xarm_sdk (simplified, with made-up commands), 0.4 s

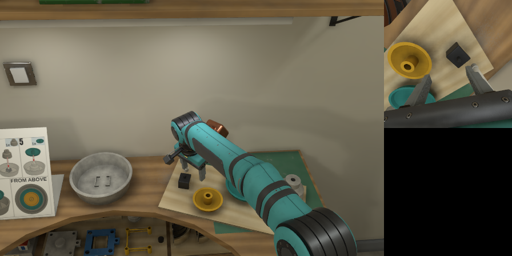R 538 417 91, 16 -6 -99, 41 91 0, 72. Camera -332 165 1034, 74 22 -64, 31 -95 3
arm.set_servo_cartesian([538.5, 417.3, 91.4, 179.7, 9.7, 155.9])
arm.set_gripper_position(553)

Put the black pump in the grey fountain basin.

arm.set_servo_cartesian([523.7, 426.8, 89.6, 179.9, 8.1, 135.7])
